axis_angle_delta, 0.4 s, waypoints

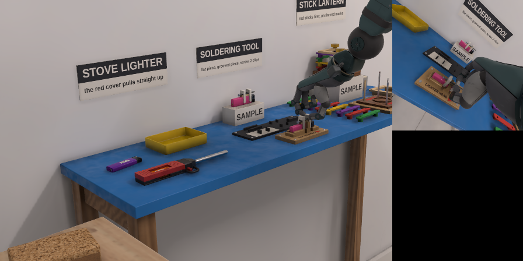R 473 176 37, 4 12 -99, 97 22 7, 4, tips 17 33 106, 18 59 108, 6 45 63. Base. Camera -535 919 391, 88 -39 -29, -41 -91 -4

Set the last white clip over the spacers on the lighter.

position: 0.1 0.0 0.0; gripper: 0.3; index: 0.0 -0.1 0.0; middle: 0.0 0.0 0.0
base: 0.0 0.0 0.0
